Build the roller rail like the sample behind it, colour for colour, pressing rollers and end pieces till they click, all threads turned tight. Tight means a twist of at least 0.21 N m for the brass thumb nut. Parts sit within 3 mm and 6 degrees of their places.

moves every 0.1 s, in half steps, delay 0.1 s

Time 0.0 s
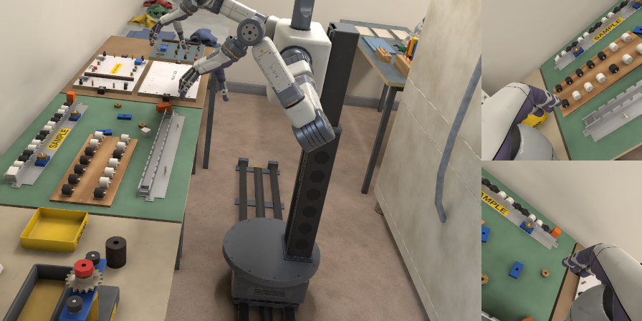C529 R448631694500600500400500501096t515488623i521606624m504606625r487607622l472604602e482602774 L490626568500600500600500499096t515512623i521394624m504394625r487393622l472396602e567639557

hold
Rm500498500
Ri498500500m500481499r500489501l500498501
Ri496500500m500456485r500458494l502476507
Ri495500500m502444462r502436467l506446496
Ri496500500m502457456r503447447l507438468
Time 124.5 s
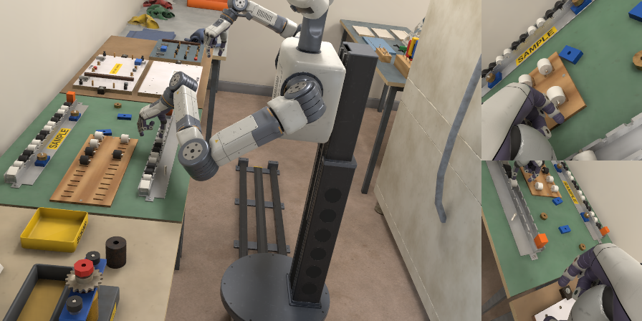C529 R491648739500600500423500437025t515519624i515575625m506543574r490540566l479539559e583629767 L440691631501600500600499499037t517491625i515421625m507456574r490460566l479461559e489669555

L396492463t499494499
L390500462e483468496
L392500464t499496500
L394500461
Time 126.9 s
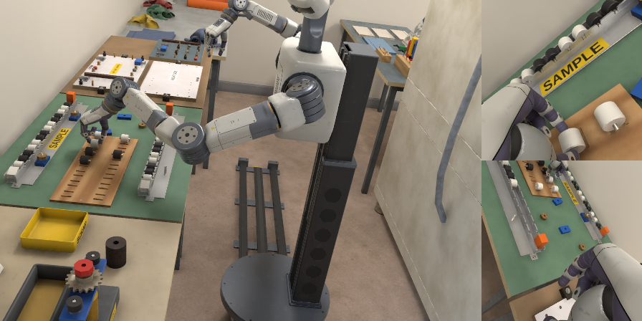C529 R491648739500600500423500437025t515519624i515575625m506543574r490540566l479539559e583629767 L400696617500600500600500499012t515473625i515436626m507456574r490460566l479461559e484660559

Lt500493498i501507498m500500499r500500499
Lt501488496i502512496m500500497r500500497l500500498
L500500500t501485496i502515495l501500497
Lm500500497r500500497
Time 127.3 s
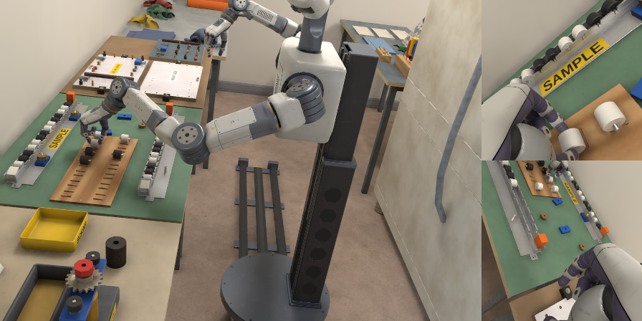C529 R491648739500600500423500437025t515519624i515575625m506543574r490540566l479539559e583629767 L400696617500600500600500499010t515472624i515437626m507456572r490460564l479461558e484660559

L502490500m500500497r500500497l501499497
L504472501m500500497r500500497
L517456510m500500497r500500497l500500498
L547456524m500500497r500500497l500500498e500494486
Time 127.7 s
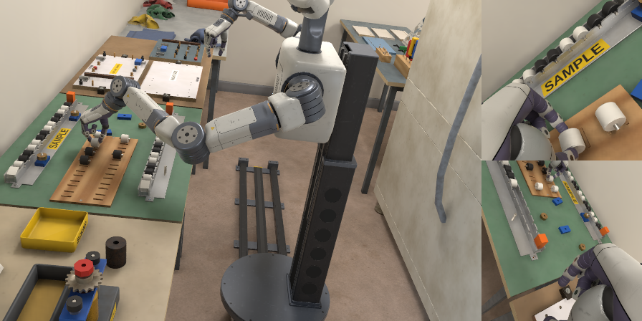C529 R491648739500600500423500437025t515519624i515575625m506543574r490540566l479539559e583629767 L400692617500600500600500500010t515471624i515437625m507456569r490460561l479460555e483659559

L578468538e506506485
L593484546m500500497r500499498l500499498e511518491
L597496548e512524498
L599502548m500500497r499499498e511526505
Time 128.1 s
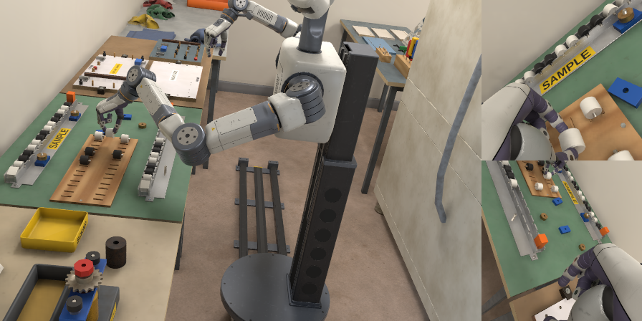C529 R491648739500600500423500437025t515519624i515575625m506543574r490540566l479539559e583629767 L416687625499600500600501499010t515471624i515437625m507456566r491460558l479460552e485662557

L599502548e509524511
L599502548t502486496m500499498r499499499l500499499e508522517
L597500550e505512520
L597500550e492488515
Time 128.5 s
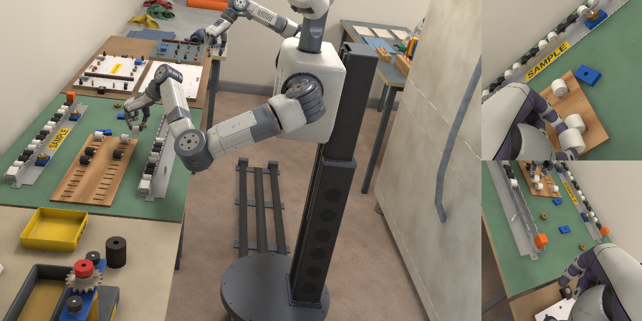C529 R491648739500600500423500437025t515519624i515575625m506543574r490540566l479539559e583629767 L436687634499600500600501500010t515471624i515437625m507455563r490459557l479459552e487666560

L584506542r500498499l500499499e485474510
L556520527e493488505
L530526514
L511518505
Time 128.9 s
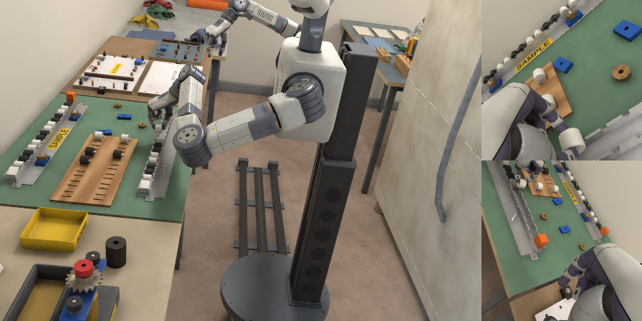C529 R491648739500600500423500437025t515519624i515575625m506543574r490540566l479539559e583629767 L451689641500600500600500500010t516471624i515437625m507455563r490457556l478458551e485664561

hold
hold
L500506500501502504500
L502512500501502508500
